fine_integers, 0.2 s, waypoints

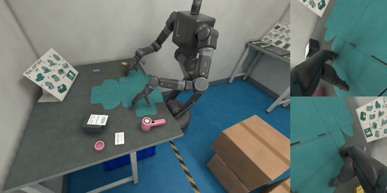R 448 -177 820, -7 -28 -96, 97 22 -13, 96, tips 15 -12 123, 21 108 123, 4 107 125, -13 107 121, -28 104 102. L 489 287 821, -1 28 -96, -93 34 11, 96, tips 15 12 123, 22 -108 123, 3 -106 125, -13 -107 122, -28 -104 102. Base. Camera 701 958 1569, -24 -69 -68, -95 32 2
44781,-17728,82001,18403,23592,-4002,9600,1516,-1201,12284,2083,10791,12336,387,10676,12529,-1252,10683,12149,-2830,10439,10211,48871,28651,82148,-16816,24479,3634,9600,1510,1210,12305,2160,-10774,12344,312,-10593,12537,-1250,-10687,12155,-2811,-10440,10220,0,0,0

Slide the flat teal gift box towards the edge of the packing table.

43296,-18885,81915,18681,23441,-4099,9584,1504,-1225,12354,2092,10767,12348,387,10662,12562,-1229,10638,12160,-2847,10489,10234,46042,27723,81880,-16992,24444,3852,9600,1508,1197,12309,2309,-10224,12524,511,-10694,12532,-1252,-10687,12155,-2814,-10439,10221,-9,-16,-3
